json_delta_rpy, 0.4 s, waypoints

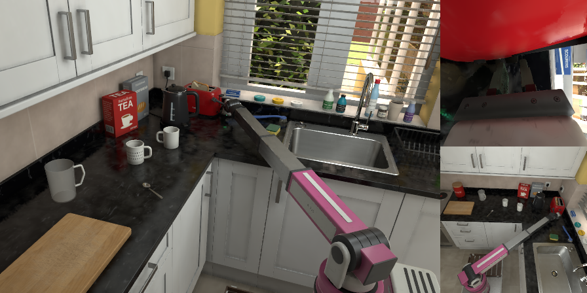R 693 -1024 42, 47 -76 -45, -5 -53 85, 24. Camera 200 1023 822, 21 -87 -45, -96 -27 6

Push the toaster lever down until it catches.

{"arm": {"position": {"x": -18.7, "y": 15.6, "z": 70.1}, "rotation": {"roll": 14.1, "pitch": 2.6, "yaw": -4.0}, "grip": 0.08}}
